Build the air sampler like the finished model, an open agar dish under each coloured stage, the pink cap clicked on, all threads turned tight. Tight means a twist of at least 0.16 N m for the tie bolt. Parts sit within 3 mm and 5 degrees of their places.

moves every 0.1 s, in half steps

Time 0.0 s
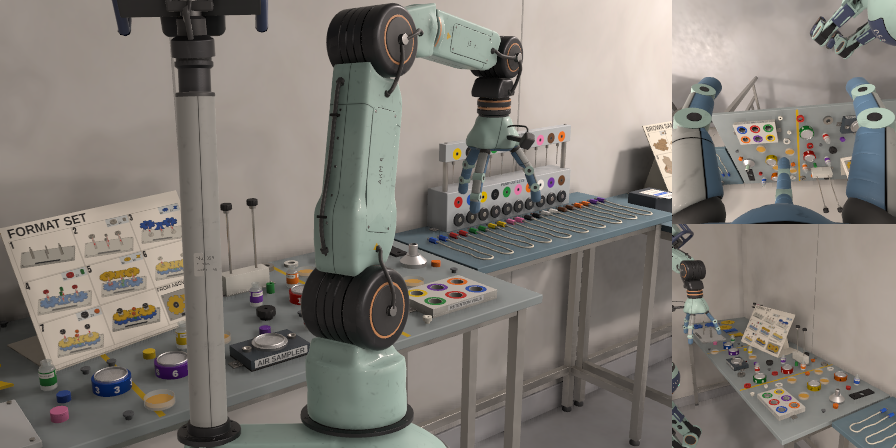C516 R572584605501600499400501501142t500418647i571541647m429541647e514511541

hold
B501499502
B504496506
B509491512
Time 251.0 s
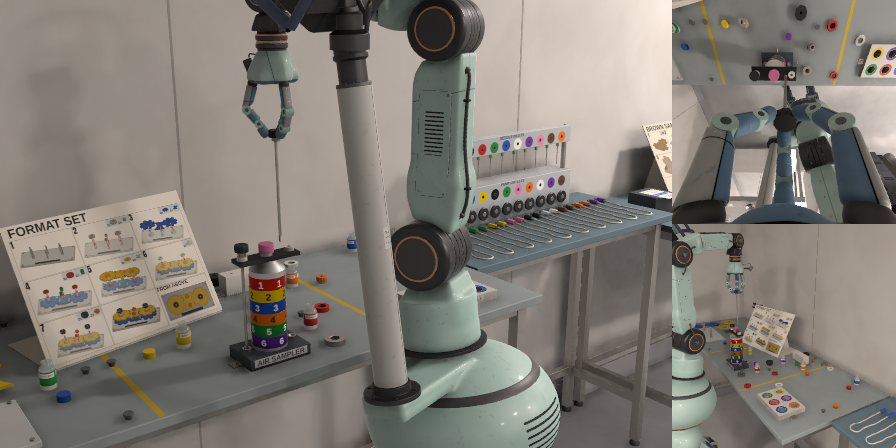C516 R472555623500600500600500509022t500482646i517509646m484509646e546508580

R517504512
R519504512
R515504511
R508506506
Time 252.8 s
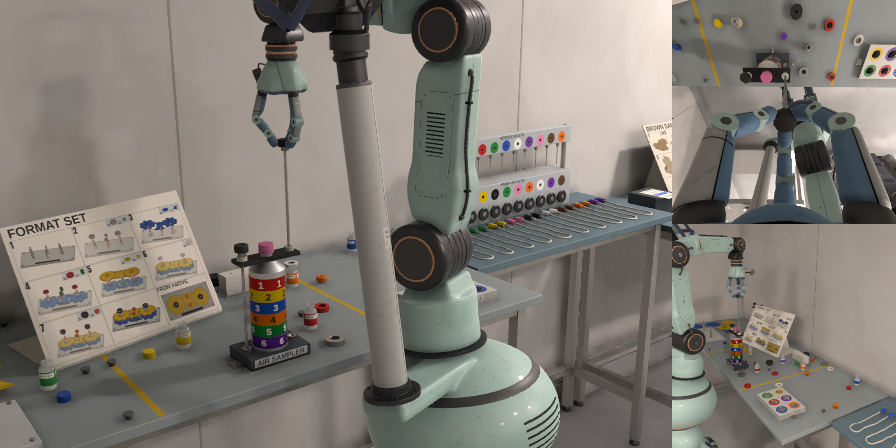C516 R476560626499600500600501509022t500482646i517509646m484510646e548508577

R501534498
R500554500
R499572502
R499584502
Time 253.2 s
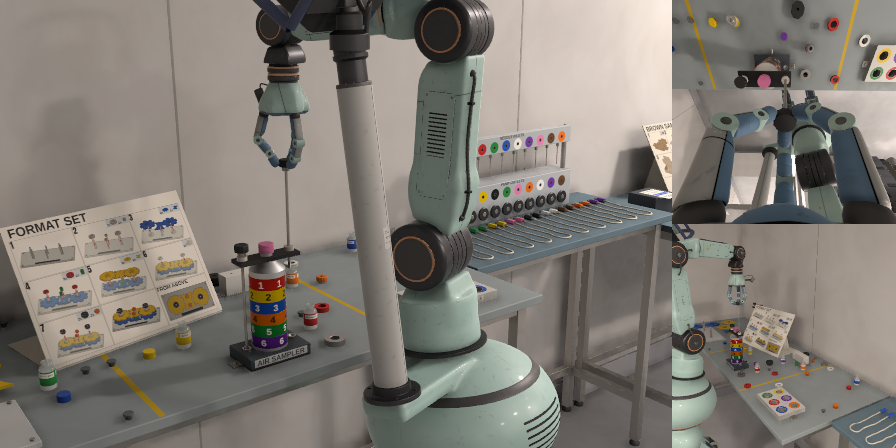C516 R476572626499600500600501509022t500482646i517509646m484510646e549508576

R499586502
R500588500500502500500
R500586500
R500576500
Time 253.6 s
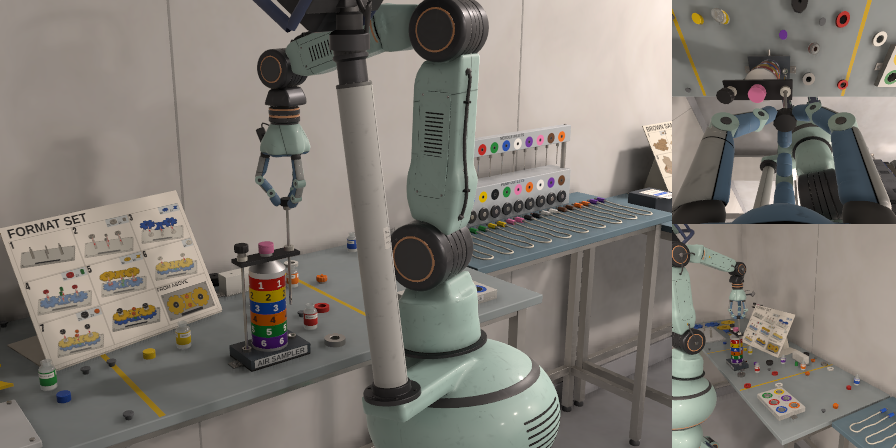C516 R476591626499600500600501508022t500482646i517509646m484510646e546508578

R500566500
R500550500
R500532500
R502514501
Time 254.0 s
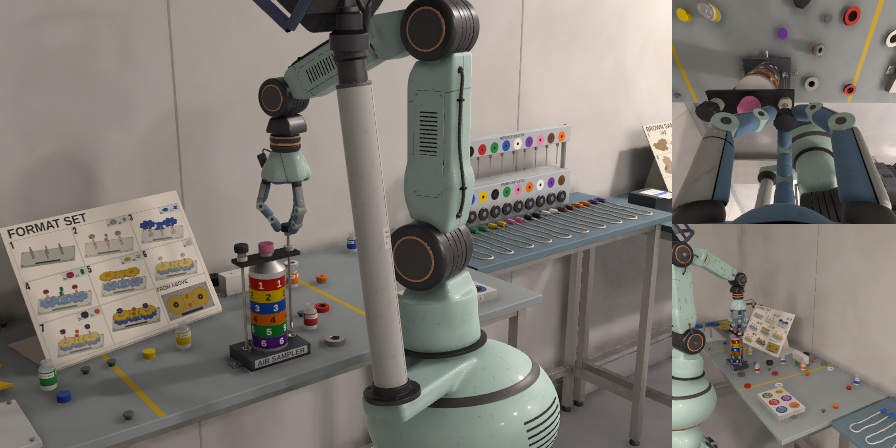C516 R476603626499600500600501508022t500482646i517509646m484510646e543508580

hold
hold
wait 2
R499502502
R499504502498500499500
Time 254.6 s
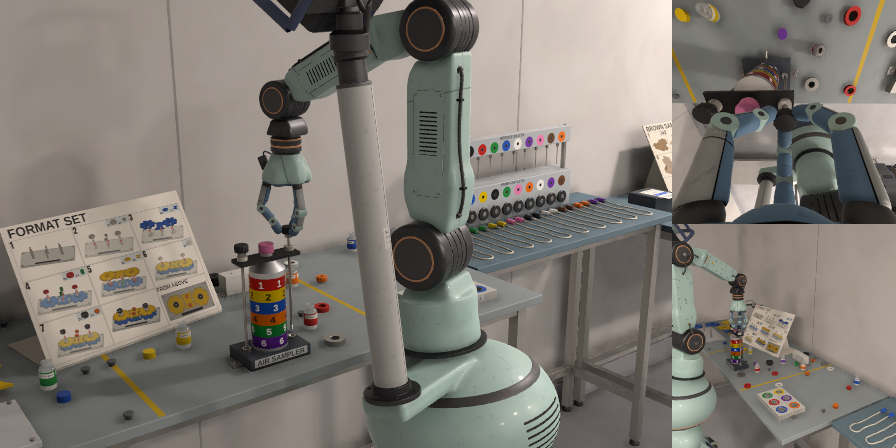C516 R476603626499600500600501508022t500482646i517509646m484510646e543508580

R500508500
R500512500
R500512500
R500510500
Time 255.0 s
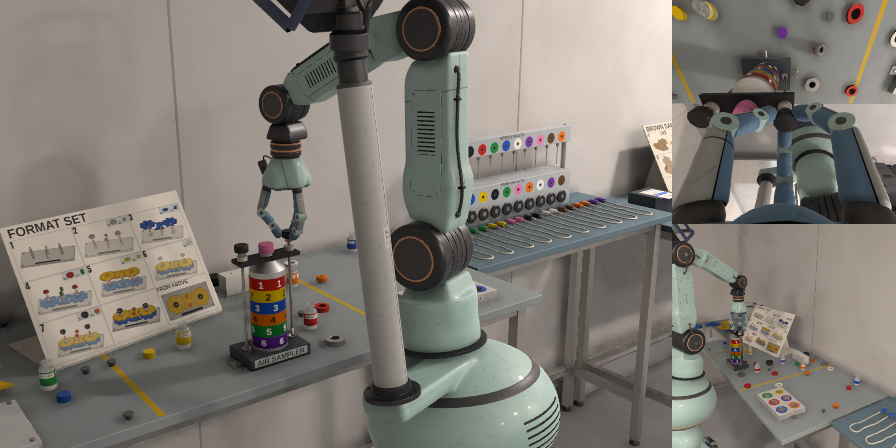C516 R476605626499600499600501508022t500482646i517509646m484510646e542508581

R500508500
R500506500
hold
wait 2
Ri481491491m518491491
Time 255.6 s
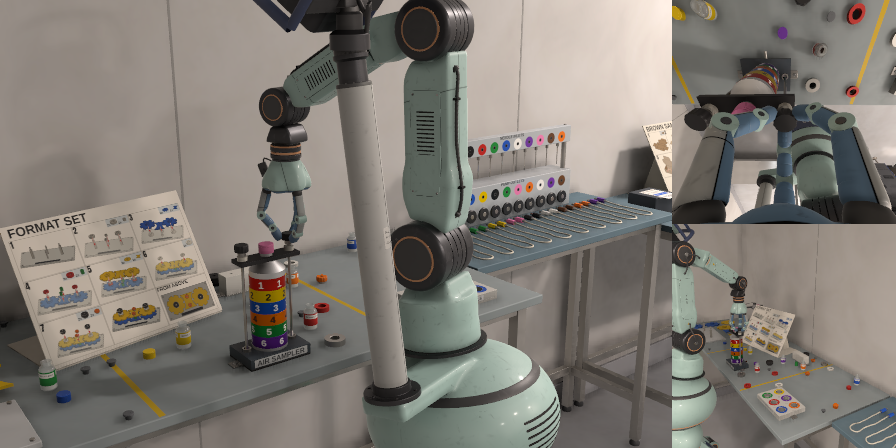C516 R476606626499600499600501508022t500482646i517509646m484510646e541508581

hold
hold
R499502497
R500502496t500510495i486493493m514494493
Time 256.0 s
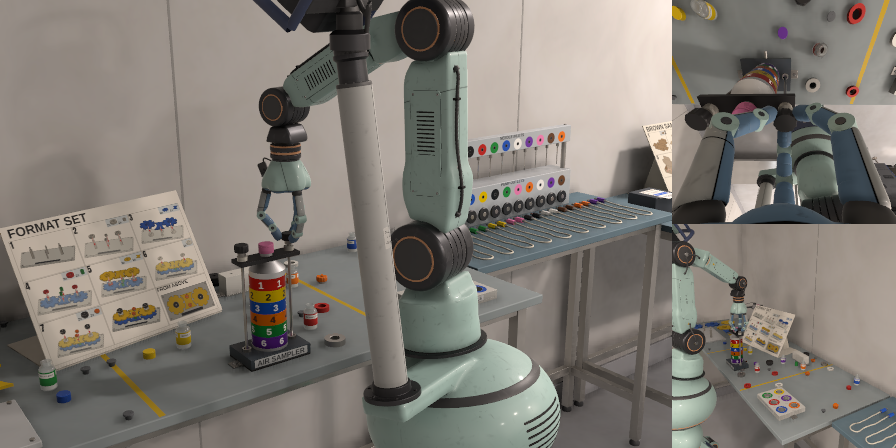C516 R476606626499600499600501508022t500482646i516510646m483510646e541508581

R500502496t500503499i495497498m505498498
Rt500499500i502500500m500501500
Rt500497500i503501500m498502500
R500502500500492500500t500497500i503501500m498502500
R500500500500458500500i502501500
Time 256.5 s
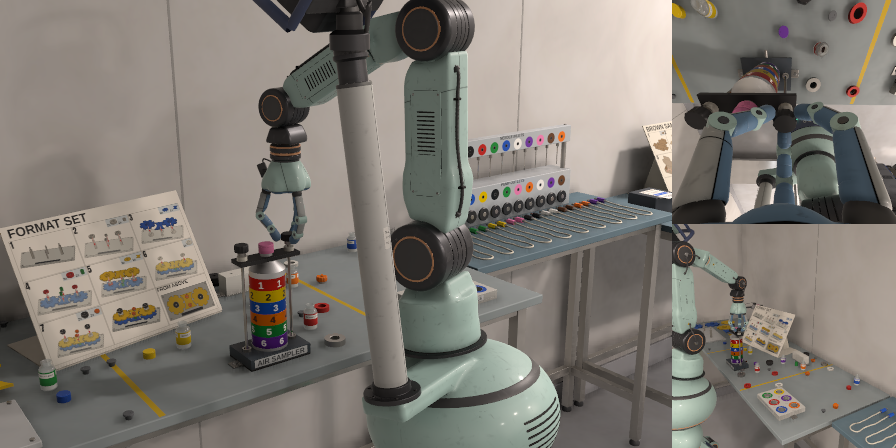C516 R476607626499600499599501511028t500479646i519511646m481511646e542508581

R500500500501420503500
R500500500501402503500t500498500m499500500
R500500500502400501500m499500500
R500500500502398501500t500498500i501501500m499500500
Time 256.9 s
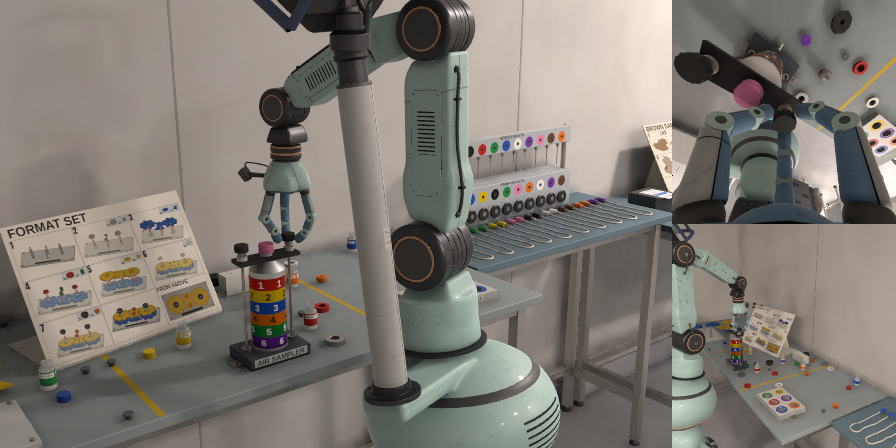C516 R476607625499600499571501570031t500477646i521512646m480512647e542508581

R500500500502398501500m499500500
R500500500502400501500
R500500500502400501500
R500500500500398500500t500499501
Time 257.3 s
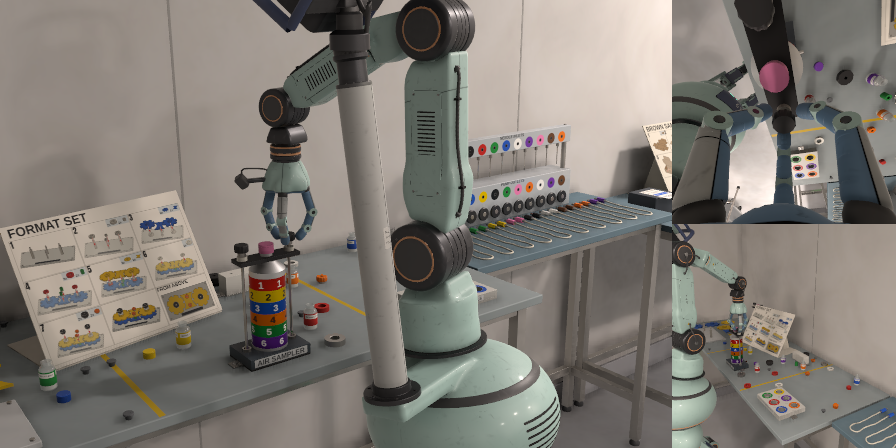C516 R476607625499600500502500600033t500476646i521512646m479512647e542508581

R500500500500398500500
R500500500501400503500
R500500500501398503500
R500500500502398501500
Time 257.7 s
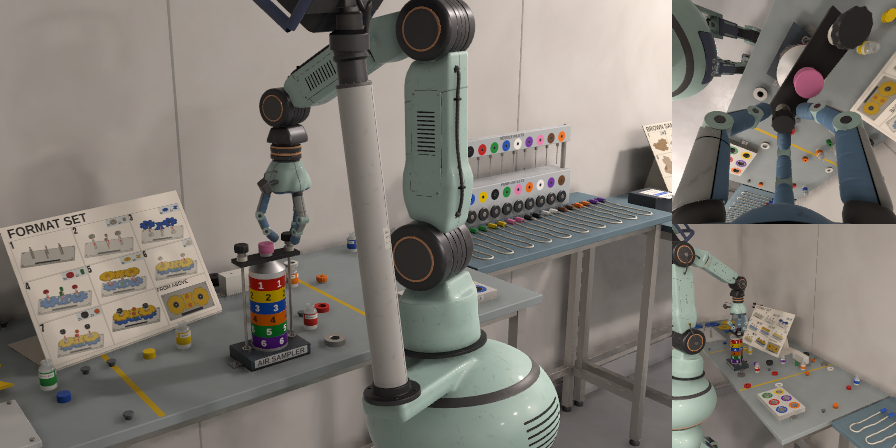C516 R476607625499600499432500573033t500475647i521512646m479512647e542508581

R500500500502398501500
R500500500502398501500
R500500500502400501500t500506500i496498500m504498500
R500500500502394501500
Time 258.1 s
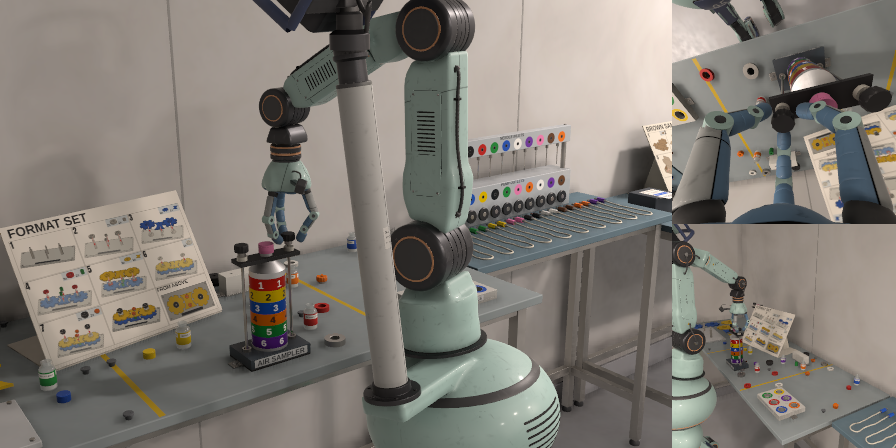C516 R476607625499600499400499506031t500476647i521512646m480512647e542508581

R500500500502398501500t500506500m504498500
R500500500500436500500t500502499m501500500
R498500499500478500500t500507497i494496497m507496497
R498500499t500512494i488493493m514492492
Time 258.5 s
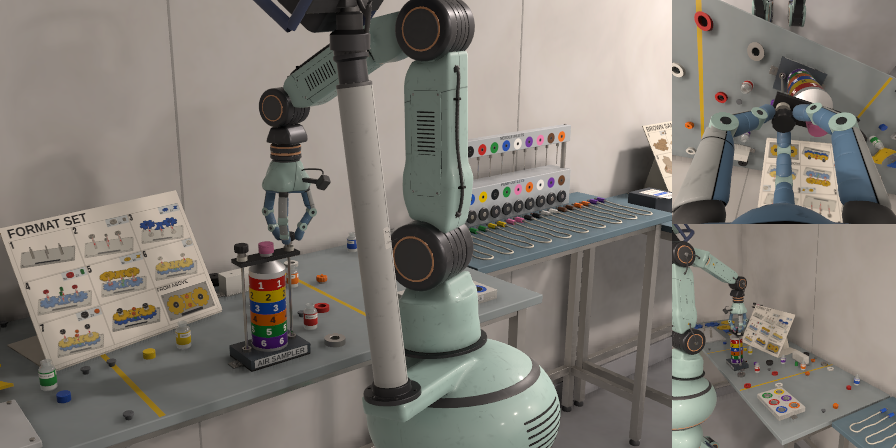C516 R476607625499600499409499458024t500480647i517510646m483510647e542508581

Rt500515493i485491492m517491491
R500498500500508500500m517491490
R500498500500544500500m515491492
R498498499498582499500t500512494i488494494m513492492
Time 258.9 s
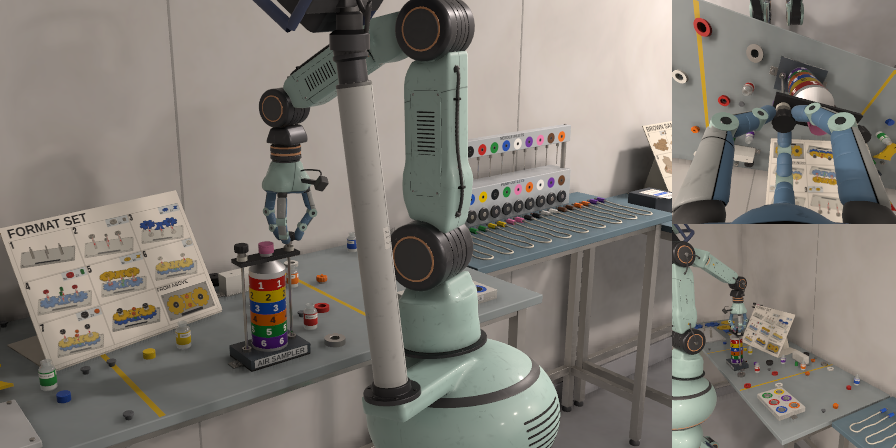C516 R476607626499600499404499471022t500481646i516509645m485510646e542508581

R498498499498600499500t500510495i489495495m511492494
R498498499498604499500t500512494i488494494m513491493
R499498497498604499500t500514494i486493493m514490492
R501498498498604499500t500515493i484492492m516489491
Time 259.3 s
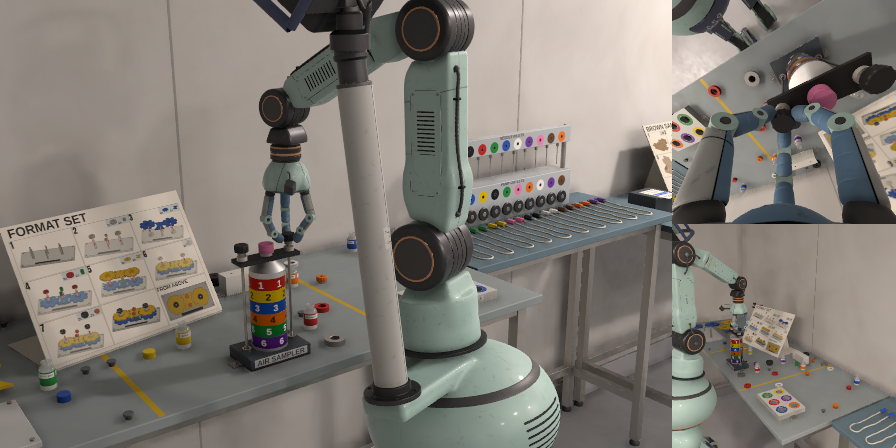C516 R476607626499600499411500546022t500481646i516509645m484510646e541508581

R501498498498602499500m517489490
R498498499498604499500
R498498499498604499500
R498498499498602499500
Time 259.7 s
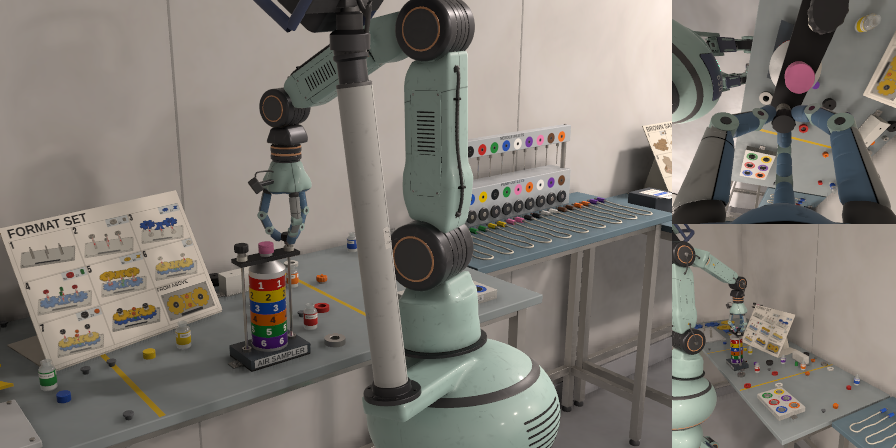C516 R476607626499600499469500595021t500481646i516509645m484510646e542508581

R499498497498604499500
R499498497498604499500
R498498499498604499500
R498498499498604499500i484492491m516487490
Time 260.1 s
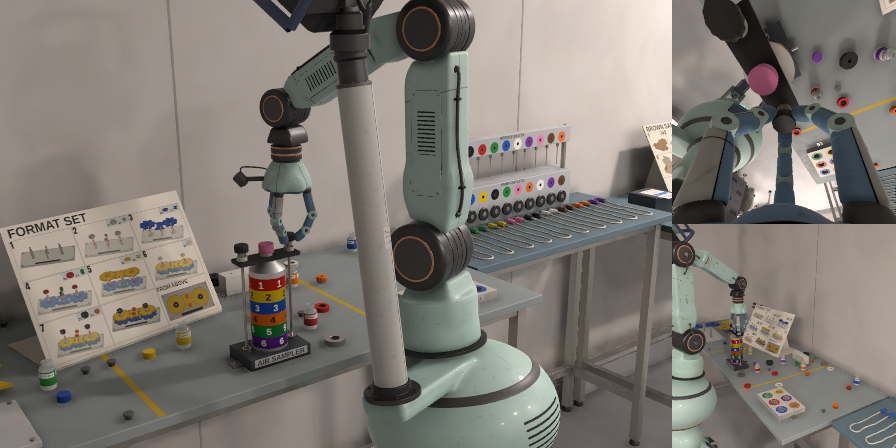C516 R476607626499600499545501589021t500482646i516509645m484510646e542508581

R498498499498604499500
R498498499498606499500
R498498499498606499500
R498498499498604499500
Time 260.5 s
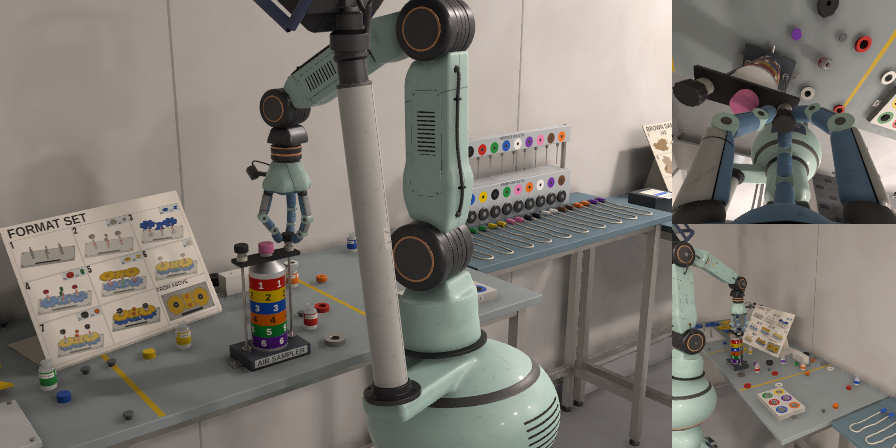C516 R476607626499600499595501531021t500482646i516509645m484510646e542508581

R498498499498604499500
R498498499498596499500
R498496499498560499500
R498492499500520500500
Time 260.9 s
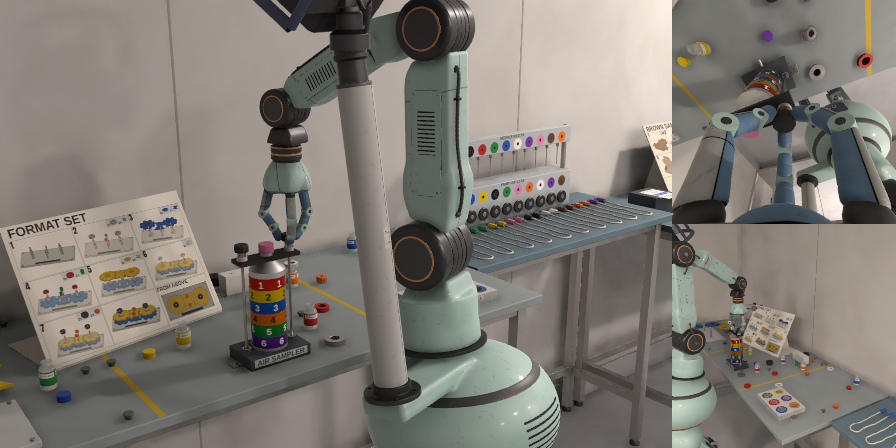C516 R476607626499600499594501467021t500482646i516509645m484510646e542508581

R498492499500504500500
hold
hold
hold
Ri484493491m515487490
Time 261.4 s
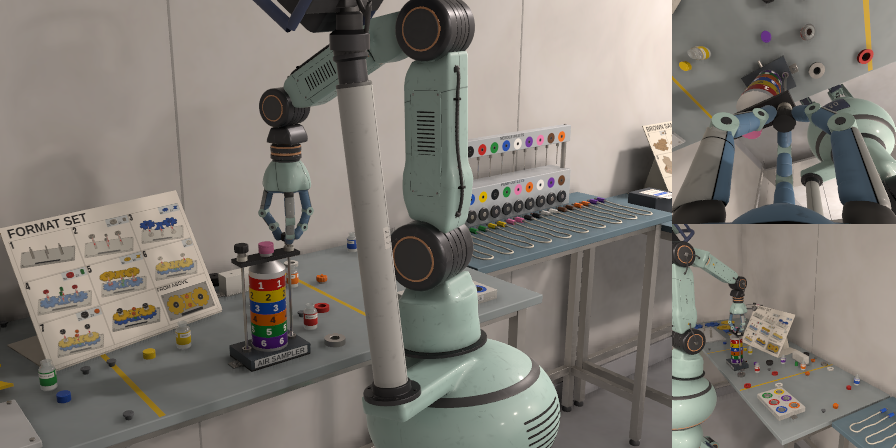C516 R476607626499600499594501465021t500482646i516509645m484510646e542508581

hold
hold
R500496500
R502498501t500510496i487495494m512490493
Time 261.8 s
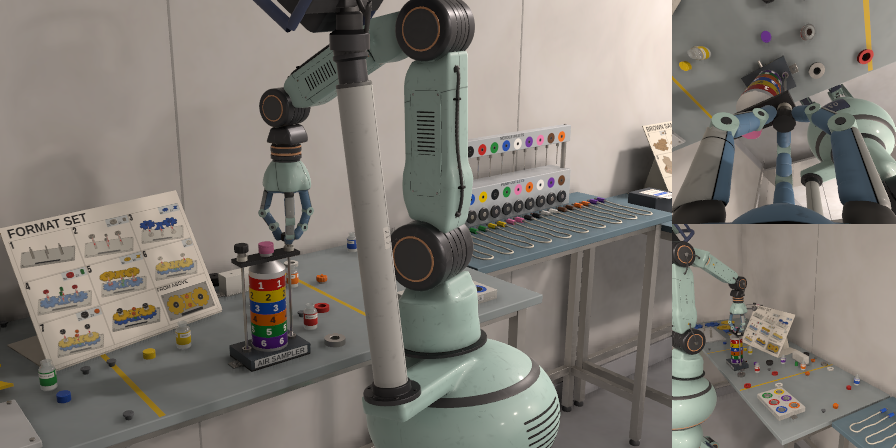C516 R476607626499600499594501465021t500482646i516509645m484509646e542508581

Rt500504499i496498498m504497498
R500498500500500500500t500499500i501501500m499501500
Rt500497500i503502500m498502500
R500500500500492500500t500497499i503502500m498502500
R500500500500456500500i502501500
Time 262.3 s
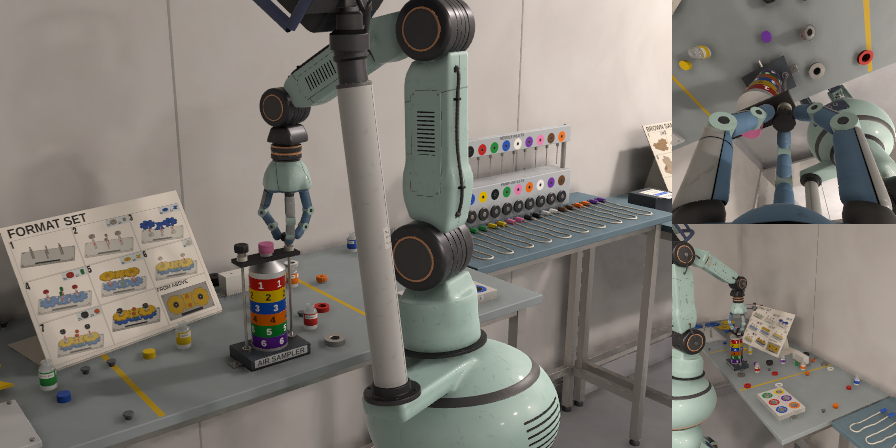C516 R476607626499600499595501467027t500478646i519511646m481511646e542508581

R500500500502418501500t500498500m499501500
R500500500502400501500m498501500
R502500501502398501500i501500500
R500500500501398503500t500499500i501500501
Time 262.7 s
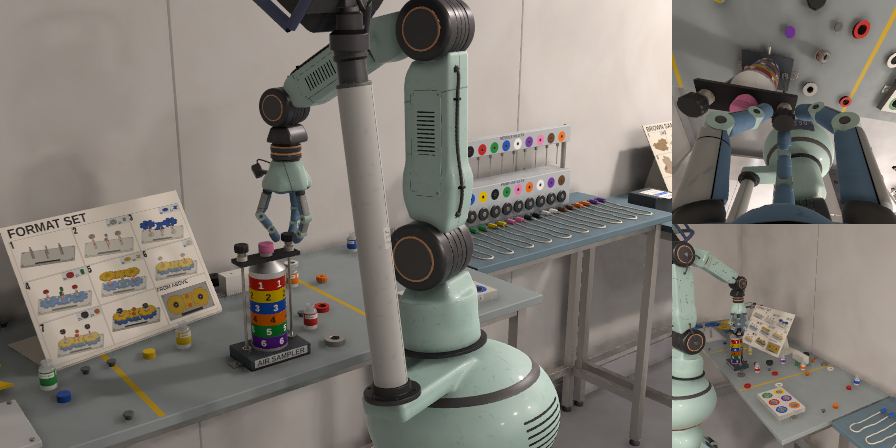C516 R477607626499600499594501535031t500477646i520512646m480512646e542508581

R500500500501396503500
R500500500502398501500i501501501
R500500500502398501500
R500500500502396501500
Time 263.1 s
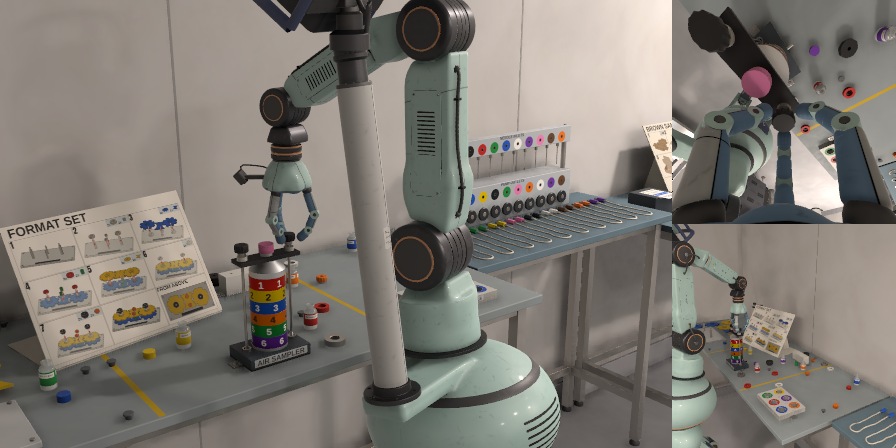C516 R477607626499600499542501591032t500476646i521512647m479512646e542508581

R500500500502398501500
R500500500502398501500
R500500500502396501500
R500500500500396500500
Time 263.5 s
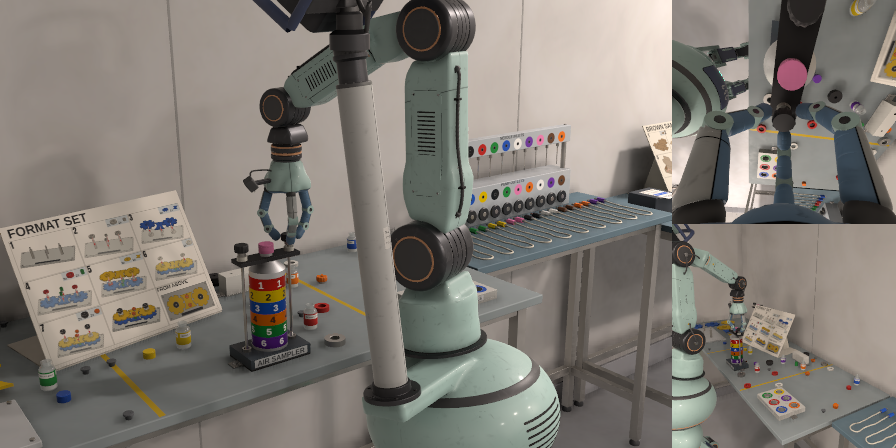C516 R477607626499600500466500594033t500476646i521512647m479512646e542508581

R500500500500396500500
R500500500501398503500
R500500500501398503500
R500500500502398501500
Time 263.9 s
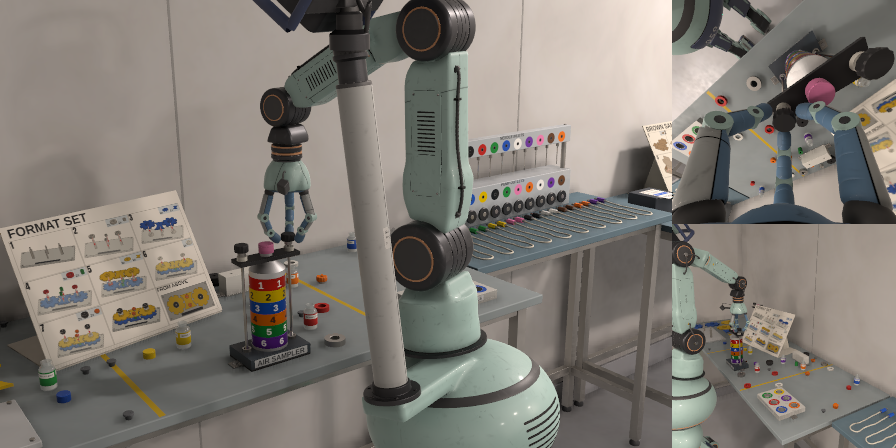C516 R477607626499600499410499543033t500476646i521512647m479512646e542508581

R500500500502398501500
R500500500502396501500
R500500500502396501500
R500500500502398501500
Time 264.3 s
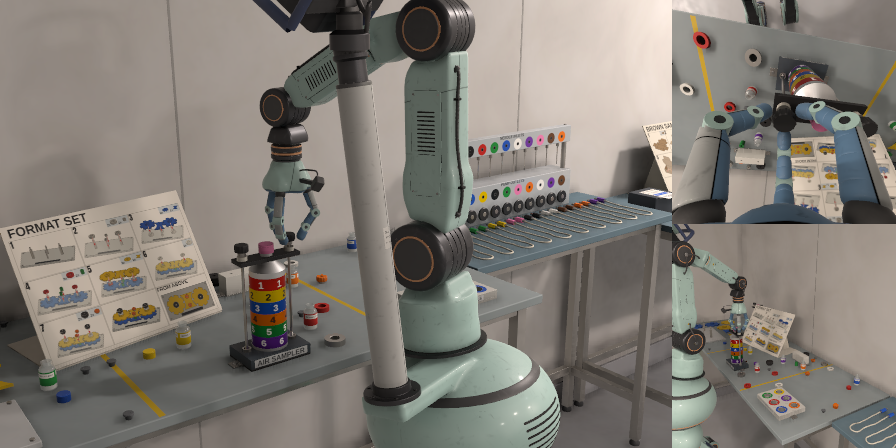C516 R477607626499600499406499467033t500476646i521512647m479512646e542508581

R500500500502398501500
R500500500502396501500
R500500500502396501500
R500500500501396503500
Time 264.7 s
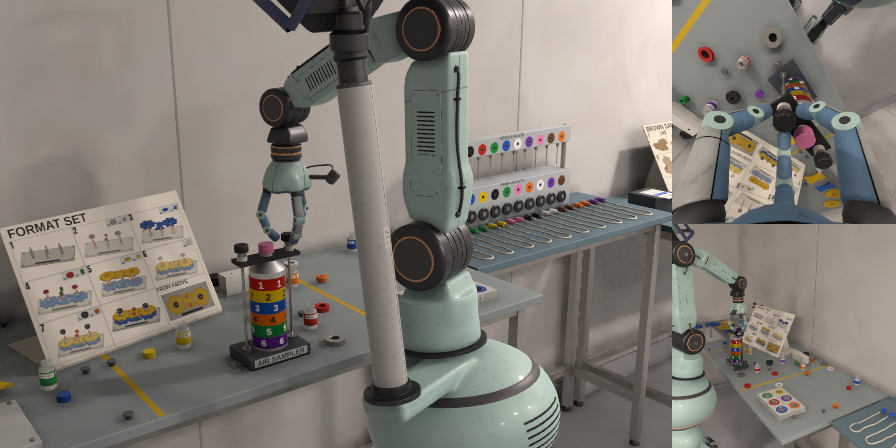C516 R477607626499600499456499410033t500476646i521512647m479512646e542508581

R500500500501396503500t500504500i496497500m504498500
R500500500502394501500
R500500500502398501500t500504500i495497500m504498500
R500500500502436501500t500501500i498499499m501499500
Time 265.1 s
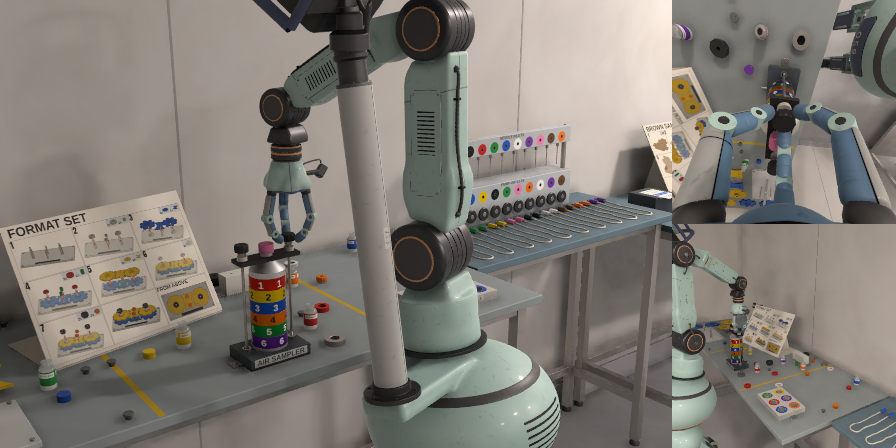C516 R477607626499600499532499405026t500479646i518510647m482511647e542508581

Rt500506497i491495495m508495496
R500500500500496500500t500512495i485491491m515491492
Rt500514493i482489489m519489489
R500498500i483490490m518490490
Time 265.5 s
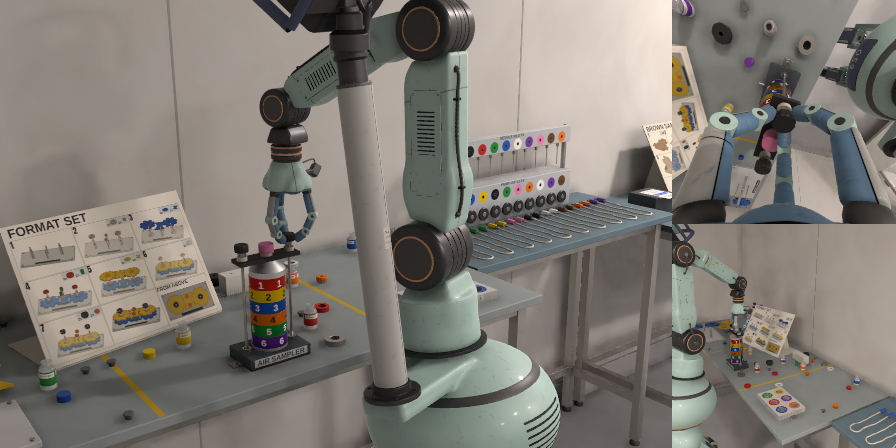C516 R477607626499600499541500409022t500481645i516509646m484510646e542508581

hold
Rt500508496i488493494m511493494
hold
R500496500
Rm512493494
Rt500510496m513493493
Rt500511495i486492492m515492492
Rt500513494i484491491m516491491
R500496500500524500500i483490491m517490490
R500496500498566499500
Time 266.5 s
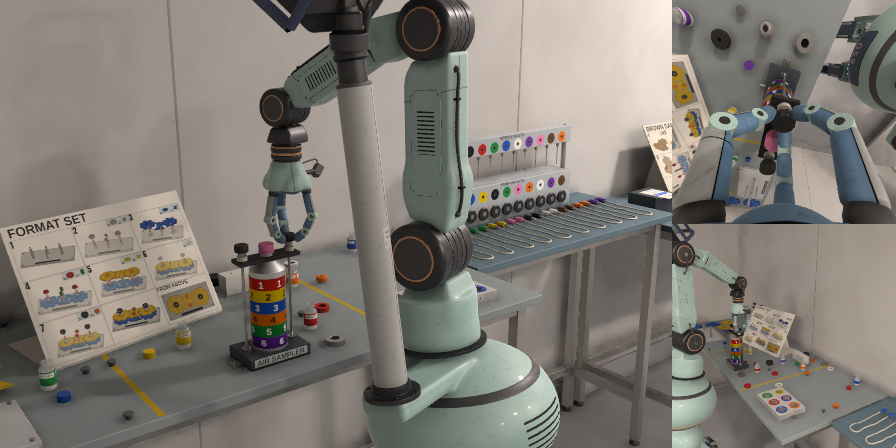C516 R477607626499600499528500404022t500481646i516509646m484510646e542508581

R500496500498594499500
R500496500498602499500
R500496500498604499500
R500496500499604497500
